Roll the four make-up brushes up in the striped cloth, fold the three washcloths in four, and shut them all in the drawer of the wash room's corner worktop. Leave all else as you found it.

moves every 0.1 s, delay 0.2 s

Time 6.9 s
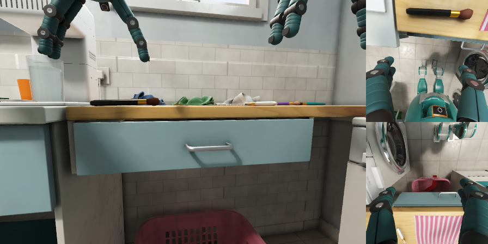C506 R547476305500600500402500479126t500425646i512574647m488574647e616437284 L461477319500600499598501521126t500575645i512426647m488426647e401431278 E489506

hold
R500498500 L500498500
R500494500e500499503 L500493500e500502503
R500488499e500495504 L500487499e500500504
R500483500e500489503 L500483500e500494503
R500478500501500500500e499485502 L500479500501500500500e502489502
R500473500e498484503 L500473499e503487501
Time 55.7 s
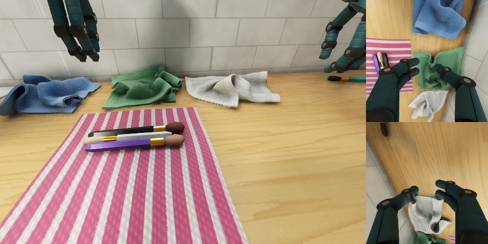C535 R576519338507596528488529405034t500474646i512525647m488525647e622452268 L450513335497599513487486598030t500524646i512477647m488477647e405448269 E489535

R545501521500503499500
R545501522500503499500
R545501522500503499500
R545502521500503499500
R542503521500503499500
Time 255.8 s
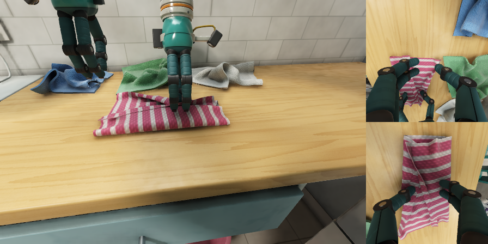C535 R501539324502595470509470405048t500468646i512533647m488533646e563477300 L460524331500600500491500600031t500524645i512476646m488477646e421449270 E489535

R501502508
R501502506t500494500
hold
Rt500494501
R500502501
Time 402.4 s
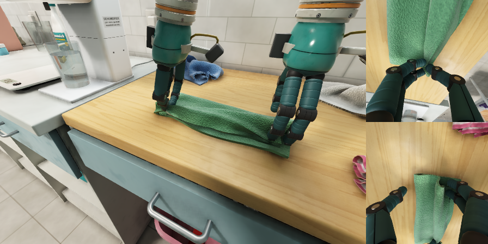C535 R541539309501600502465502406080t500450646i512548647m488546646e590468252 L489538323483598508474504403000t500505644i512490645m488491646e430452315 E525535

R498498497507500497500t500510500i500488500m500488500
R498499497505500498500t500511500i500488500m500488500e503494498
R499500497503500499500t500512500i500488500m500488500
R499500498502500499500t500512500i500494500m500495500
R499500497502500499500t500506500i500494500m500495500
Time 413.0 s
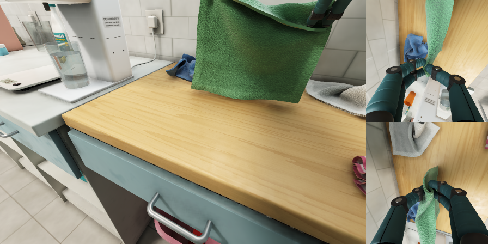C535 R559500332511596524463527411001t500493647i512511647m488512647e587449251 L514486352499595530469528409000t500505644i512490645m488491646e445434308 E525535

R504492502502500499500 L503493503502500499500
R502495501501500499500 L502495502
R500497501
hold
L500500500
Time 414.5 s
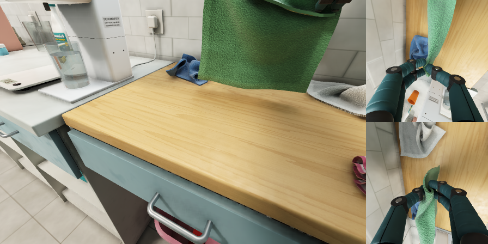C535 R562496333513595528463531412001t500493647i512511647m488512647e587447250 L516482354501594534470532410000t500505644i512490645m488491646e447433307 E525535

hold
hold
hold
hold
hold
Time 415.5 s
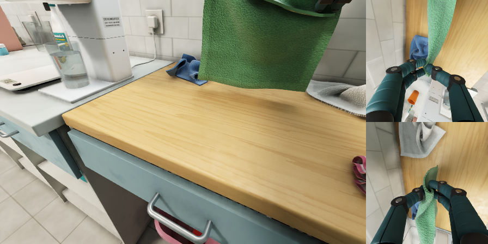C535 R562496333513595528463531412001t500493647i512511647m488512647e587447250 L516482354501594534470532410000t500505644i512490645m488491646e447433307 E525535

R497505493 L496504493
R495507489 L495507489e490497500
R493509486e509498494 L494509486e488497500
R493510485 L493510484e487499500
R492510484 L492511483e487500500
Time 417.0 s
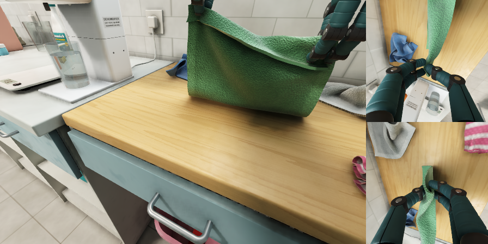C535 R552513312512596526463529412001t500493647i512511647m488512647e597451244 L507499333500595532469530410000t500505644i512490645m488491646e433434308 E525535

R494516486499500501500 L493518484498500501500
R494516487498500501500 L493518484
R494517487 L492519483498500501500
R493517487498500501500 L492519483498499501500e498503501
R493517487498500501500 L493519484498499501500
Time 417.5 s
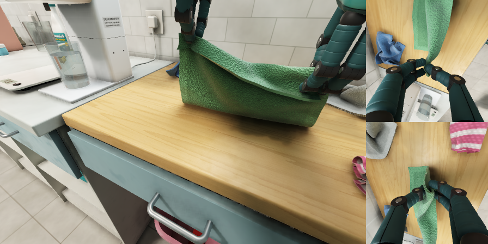C535 R548522304511596524463526411001t500493647i512511647m488512647e599455243 L503509324499596530469528409000t500505644i512490645m488491646e430437309 E525535

R494516488498500501500 L493519484498500501500
R495515488498500501500 L492520483498500501500
R496512490498500501500 L492520484498500500500
R496511491498500500500 L492520484498500500500
R496509493498500500500 L492519484498500501500
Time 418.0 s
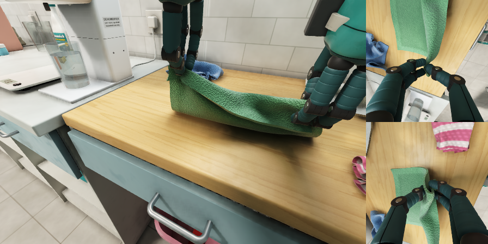C535 R543530299509597521462523410001t500494647i512511647m488512647e599459244 L497519316497596526469524408000t500505644i512490645m488491646e428440312 E525535

R497507494498500501500e500500501 L493519483498500501500
R497506494 L493519484
R498505495499500501500 L493519484499499501500
R498503496 L494516486498499501500e504506502
R499503497499500500500 L495515488
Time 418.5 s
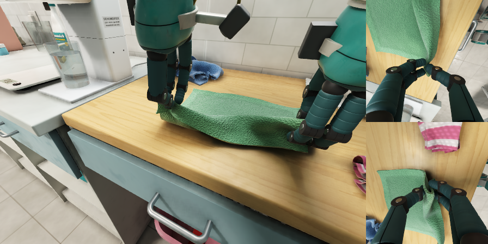C535 R543536293508598518462519410001t500494647i512511647m488512648e600462243 L494529306496597523469521407000t500505644i512490645m488491646e430446312 E525535

R499502498499500500500 L496510492
L498506495
L499503498
hold
hold
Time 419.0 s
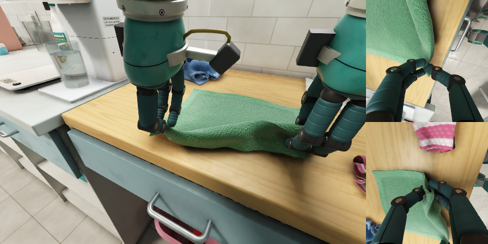C535 R542537292508598516462518409001t500494647i512511647m488512648e600462243 L492537300495597522470519407000t500505644i512490645m488491646e431449313 E525535

Ri500487495m500487495 Lt500493497
Rt500508495i500494497m500493497 Lt500500499i500499500m500501499
Rt500491498i500507499m500506499 Lt500514501i500489501m500490500
Rt500479498i500516499m500515499 Lt500522501i500483501m500482500
Rt500478499i500517500m500517500 Lt500521501i500484501m500482500
Ri500512500m500512500 Lt500513501m500489501
Rt500494500m500505500
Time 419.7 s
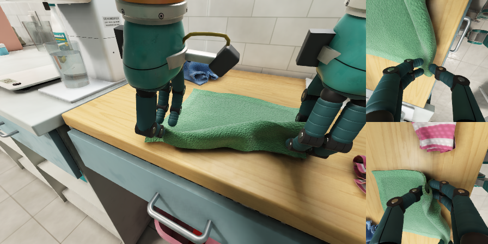C535 R542537292508598516462518409008t500489646i512514647m488514647e600462243 L491537300495598522470519407010t500512644i512485646m488487646e431449313 E525535

hold
hold
hold
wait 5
R500499500 L500498500
R500497500 L500496500
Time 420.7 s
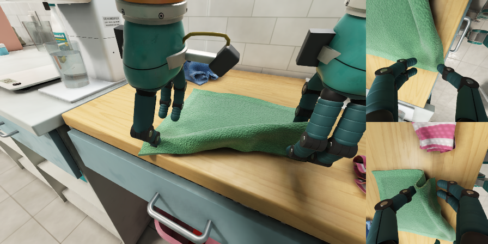C535 R542537292508598516462518409041t500470645i512528647m488528647e600462243 L491537300495598522470519407040t500529646i512472646m488472647e431449313 E525535

R500494500 L501490501
R500491500 L502486503499501500500
R501487501499500501500 L504484508498501500500
R501485502498501501500 L506486514497502500500
R502487505497501501500 L509491520495503500500
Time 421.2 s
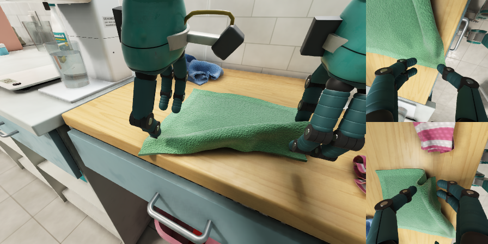C535 R542535292508598516462518409041t500470645i512528647m488528647e600461243 L492533300495598521469518407040t500529646i512472646m488472647e430447312 E525535

R503491508495501502500 L511496524493504500500
R504496510493502504500 L513500527492504500500
R505500511493503504500 L513502527492504499500
R505503510494502503500 L512502523493503499500
R503503508495502503500 L509502518495503500500e508504501
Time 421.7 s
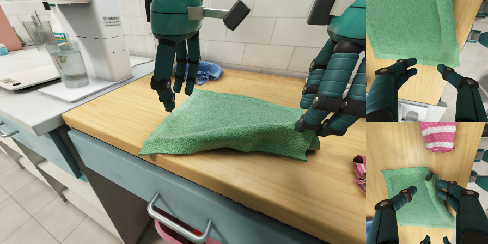C535 R544529295503600507459507409041t500470645i512528647m488528647e599459244 L498530313496600509463507407040t500529646i512472646m488472647e429447312 E525535

R502502505 L505501511497502500500e506501500
R501501502499500500500 L503500505
R500501500499500500500 L501501502
L500500501500500500500
hold
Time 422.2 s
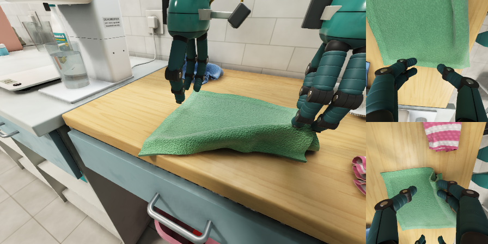C535 R543529300500600500457500410041t500470645i512528647m488528647e596460247 L500529321497600501460500408040t500529646i512472646m488472647e431449314 E525535

hold
R500501500t500497500i500503500m500503500 L500501500
R500502499 L500503500
R499505497t500498500i500502500 L499507500500500499500
R498508495499501500500 L499510500500500498500
R498511495 L499513500500500498500
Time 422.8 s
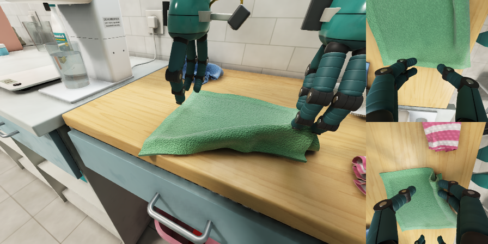C535 R545531298500600500456500410045t500468645i512531647m488530647e597461245 L501531319497600501460500408040t500529646i512472646m488472647e432450313 E525535

R498513497499501501500 L499515500500500498500
R499514498 L500515500
R500513500 L500512500500500499500
R500511501 L500509500
R500509501 L500507500
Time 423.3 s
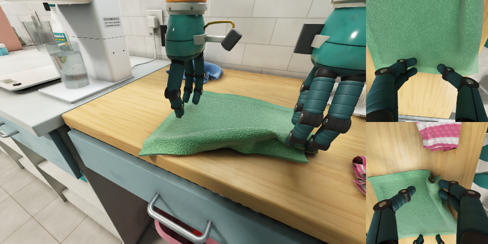C535 R544537296499600498455498411046t500468645i512531647m488531647e598465245 L501539319500600501460501408040t500529646i512472646m488472647e431454313 E525535

R501506501 L500505500
R501505501 L500504500
hold
R500502500
hold
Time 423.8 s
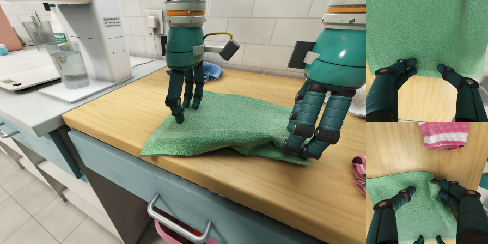C535 R544541297499600498455498411046t500468645i512531647m488531647e597468245 L501542319501600502460502408040t500529646i512472646m488472647e431456314 E525535

Lm500500499
Lt500500499
hold
Rt500496500i500505500m500504500 L500501500
R500501499t500485500i500515500m500515500 Lt500499500
R499501498t500474499i500526499m500526499 Lt500498500i500502500m500501500
R499501497501500499500t500466497i500534497m500535497 Lt500494499i500505499m500505499
R499501497t500470496i500530496m500531496 Lt500490498i500509498m500508499
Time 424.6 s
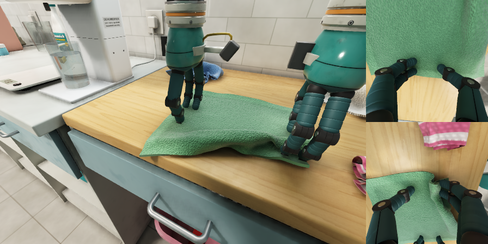C535 R544541296499600498455498411055t500464646i512535647m488535647e597468246 L501542319501600501460502408040t500529645i512472646m488472646e431457314 E525535

R499500497t500480496i500516498m500522496
R499500497500499500500t500501501i500498501m500501500 Lt500496500i500504500m500504500
R499500497t500510503i500490503m500490503
R498500497t500511503m500488503 Lt500501501
R498500497t500507502i500496501m500495502 Lm500500501
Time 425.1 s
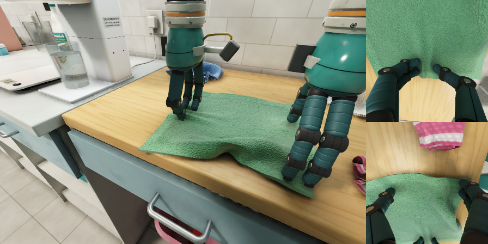C535 R544542295500600499456499410126t500428643i512569644m488572644e598468245 L501542319501600501460502408024t500520643i512479645m488479645e431457314 E525535

R499500497t500509502i500495501m500494502 Lt500502501i500500501
R499500498t500513502i500492502m500491502
R498500497t500514501i500490502m500490502
R498501497t500511500m500492501
R499501497t500508499i500494500m500494500e501497500
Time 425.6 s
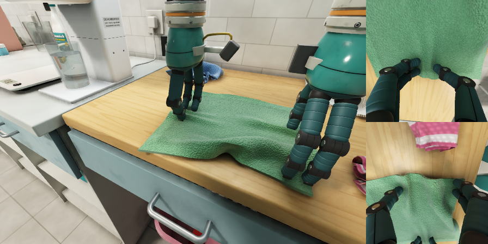C535 R543541293500600499456499410098t500443647i512558647m488559647e598468245 L501542319501600502460502408025t500521644i512480646m488479646e431456314 E525535

R499501497t500503500m500497500
R499501497t500499499i500499499m500498499
R499501498i500500499
R498501497i500500499
R498501497i500499499m500499499
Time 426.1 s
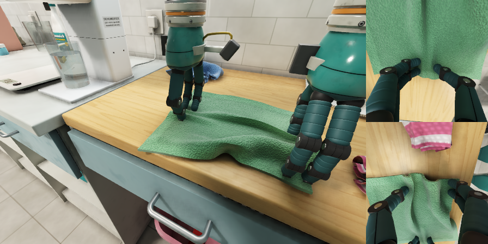C535 R542541291500600499456499410080t500453646i512550648m488551648e598467245 L501542319501600501460502408025t500521645i512480646m488479646e431456314 E525535

R499501498t500501500
R499500499
hold
R500500500
hold
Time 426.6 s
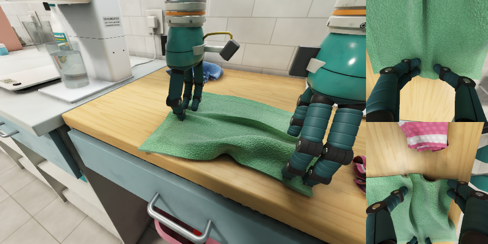C535 R541541290500600499456499410080t500452646i512548647m488549646e599467244 L501542319501600502460502408025t500521645i512480646m488479646e431456314 E525535

hold
R500500500
R500498500
R500494500
R500491501
R500488501t500494500i500504500m500503500
R501487501t500488500i500511500m500510500
R501491500t500488500
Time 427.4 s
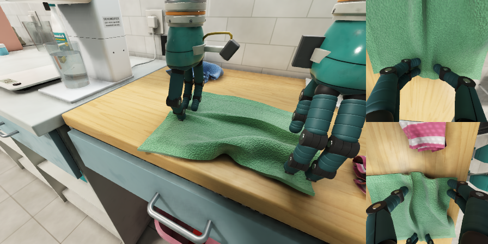C535 R541538290500600499456499410080t500452646i512549647m488549646e599465244 L501542319501600502460502408025t500522645i512480646m488479646e431456314 E525535

Rt500491500
hold
hold
Rt500500499
R500500501t500508499i500496500m500496500
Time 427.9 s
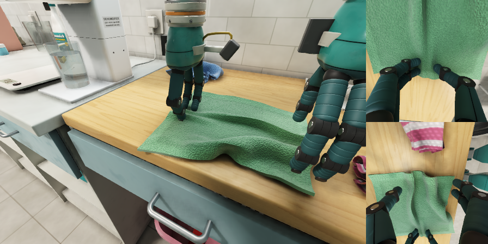C535 R542535290500600499456499410103t500439646i512559647m488559647e599464244 L501542319501600502460502408025t500522645i512480646m488479646e431456314 E525535

R500496502t500513500i500488500m500488500
R501493503i500488500m500488500
R503494505t500507500i500488500m500488500
R504497507t500504500i500488500m500488500
R503499508t500504500i500488500m500488500
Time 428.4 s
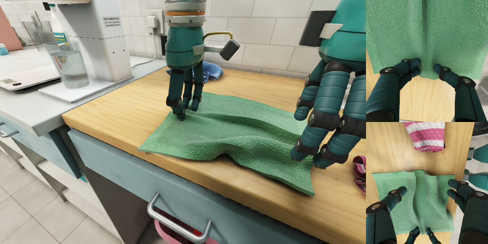C535 R542533291500600499456499410081t500450646i512549647m488548646e599463244 L501542319501600502460502408025t500522645i512480646m488479646e431456314 E525535

R503500508t500506500i500488500m500488500
R504501507t500508500i500489500m500489500
R504501507499501501500t500509500i500495500m500495500
R503502506t500511500i500495500m500496500
R502504505t500501500i500498500
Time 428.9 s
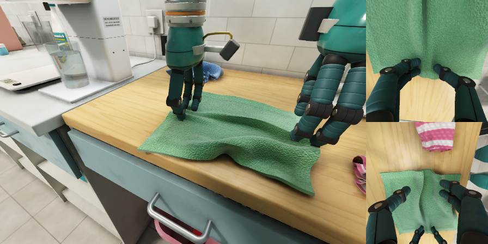C535 R544533295500600499456499410056t500459646i512532647m488532647e598463245 L501542319501600502460502408025t500522645i512480646m488479646e431456314 E525535

R501508503t500504499i500493499m500494499
R500510501t500505500i500499500m500499500
R500511499t500506499i500497499m500497499
R499510497t500502500i500502500m500501500
R498508496t500502500
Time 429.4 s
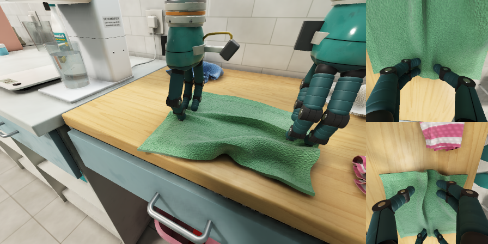C535 R545537297499600498455498411042t500468645i512527646m488527646e597465246 L501542319501600502460502408025t500522645i512480646m488479646e431456314 E525535

R498505495
R498504495e500498500
R498504496
R499504498
R500504499
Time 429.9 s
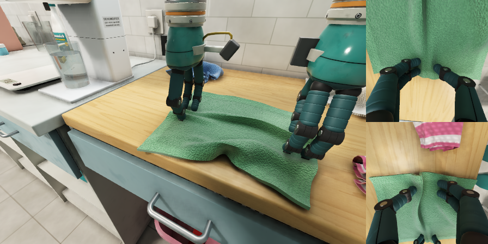C535 R542539296499600498455498411041t500470645i512528646m488528646e596465247 L500541321501600502460502408025t500522645i512480646m488479646e430455315 E525535

hold
R499501499
hold
hold
hold
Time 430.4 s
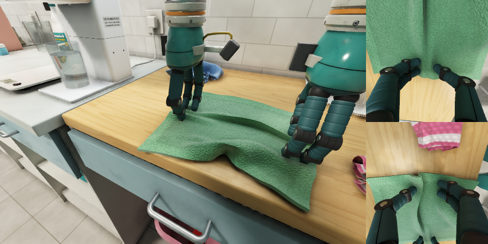C535 R543541294499600498455498411041t500470645i512528646m488528646e598467245 L501542319501600502460502408025t500522645i512480646m488479646e431456314 E525535

Rt500505500i500496500m500496500 Lt500498500i500502500m500502500
Lt500494499i500505499m500505499
Ri500496500 L500501500t500489497i500509498m500509498
Rt500505500i500496500m500496500 Lt500489496i500509497m500509497
Ri500496500 Lt500491497i500508498m500508498
Rt500505500i500496500m500496500 Lt500494499i500506499m500506499
Rt500505500i500496500m500496500
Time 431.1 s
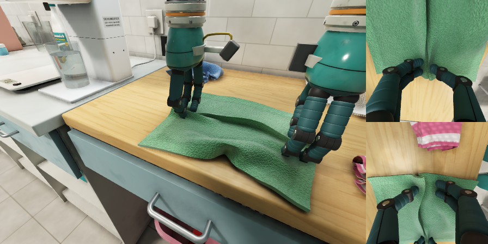C535 R543541294499600498455498411032t500475645i512524646m488524646e598467245 L501542319501600501460502408009t500512642i512487645m488486644e431456314 E525535

Rt500505500i500496500 Lt500495499i500505499m500505499
Rt500505500i500496500m500496500 Lt500494498i500505499m500505499
Rt500505500i500496500m500496500 Li500506499m500506499
Rt500505500i500496500 Li500506498
Rt500505500i500496500m500496500 Lt500493498m500506498
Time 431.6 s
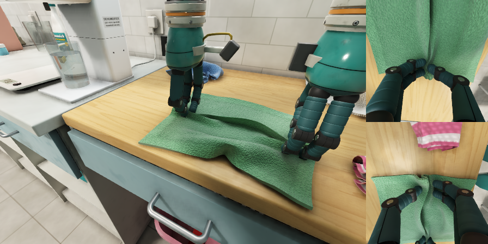C535 R543541294499600498455498411019t500482645i512519646m488519646e598467245 L501542319501600501460502408003t500510643i512490645m488490645e431456314 E525535

Rt500505500i500496500m500496500 Li500506498m500506498
Rt500505500i500495500m500496500 Lt500492497
Rt500506500i500495500m500495500 Li500507498m500507498
Rt500507499i500494500m500495500
Rt500502499i500493500m500494500 Lt500492497
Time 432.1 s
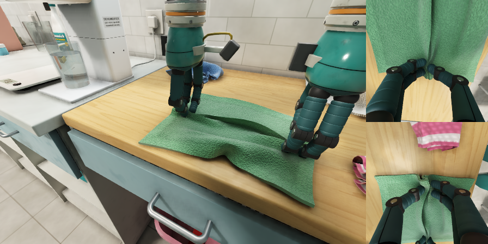C535 R543541294499600498455498411010t500488646i512515647m488515647e598467245 L501542319501600502460502408002t500509643i512491645m488490645e431456314 E525535

Ri500492499m500493499
Ri500497499m500492499 Li500507497m500507497
R501502501m500492499 Lt500491496m500508497
Rm500492499
Rt500505498i500495498m500495498
Rt500510496i500490497m500491496
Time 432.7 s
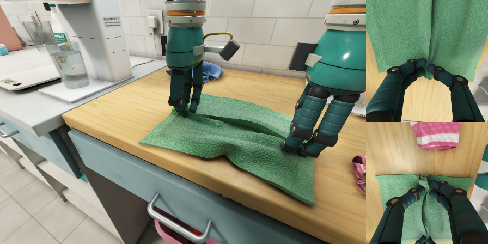C535 R543541294499600498455498411008t500487647i512513648m488511648e598467245 L501542319501600502460502408001t500509644i512491645m488491646e431456314 E525535

Rt500515494i500487495m500488494
Rt500516493i500486495m500487494
Ri500487495m500487494
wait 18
R500500500 L500499500
R500498500 L500496500501500500500
R501493501501500499500 L500491501
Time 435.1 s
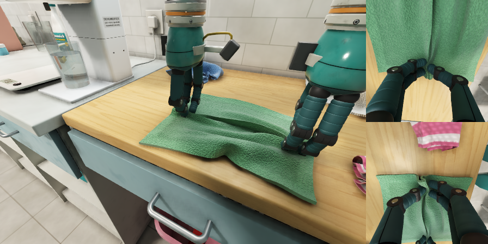C535 R543541294499600498455498411004t500489646i512511647m488510648e598467245 L501542319501600502460502408001t500509644i512491645m488491646e431456314 E525535

R501488501502499499500 L500487501501500501500i500508497
R501486502502499499500 L500485500501499502500
R501487502502500499500 L500485500501499502500
R501486503502500499500 L500485501
R501486503 L500485501501500501500
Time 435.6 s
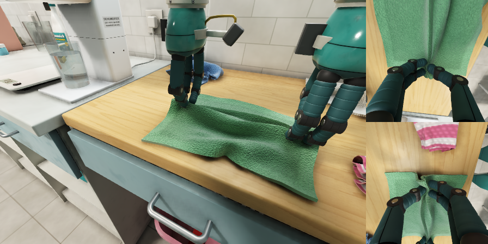C535 R544536295500600501456501410004t500489646i512511647m488509648e598464245 L501535320499600504461503408001t500509644i512492645m488491646e431453313 E525535

R501486504502500499500 L500484502502499501500e501487498
R502485505503500499500 L500484502502499501500
R503484506503499499500 L501483504503500500500
R504484507502500498500 L501482505503500499500
R504484509502500498500 L502482507503499499500
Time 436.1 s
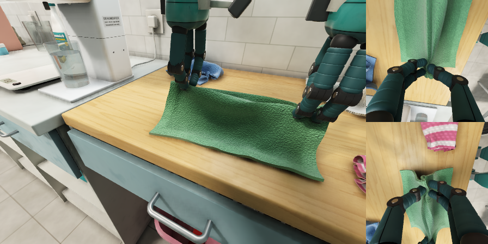C535 R544527297502600505456506410003t500489646i512510647m488509648e599460244 L501526321497600507461505408001t500509644i512492645m488491646e431447312 E525535

R504484510503500499500 L503483508503499498500
R505485510503500499500 L503484509503500498500
R506486511503500498500e497489500 L503485509503500499500
R505489512503500498500 L504487509503500499500
R505491511503500498500 L504490509503500498500
